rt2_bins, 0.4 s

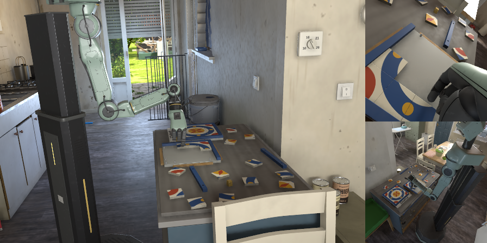R 350 -307 56, 14 16 -98, -65 -72 -22, 36, tips 20 18 137, 20 95 139, 8 52 87, -14 49 78. Base. Camera -811 -1398 617, 70 65 -27, 67 -74 -5

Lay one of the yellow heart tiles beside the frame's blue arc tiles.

0 112 90 138 108 147 140 175 128 128 128 128 128 127 128 128 130 128 128 129 128 128 128
